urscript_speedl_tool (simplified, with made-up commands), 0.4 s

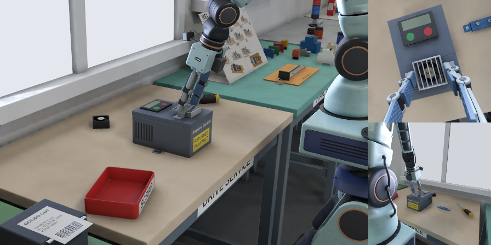R 25 462 1325, -28 95 17, 51 0 86, 58. Base. Camera 593, 1 36 93, 100 -3 0

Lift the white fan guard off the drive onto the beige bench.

speedl(in_tool([0.017, -0.045, -0.065, 0.00, 0.00, 0.00]), a=5)
rq_move(166)
set_base([0.000, 0.000, 0.000])
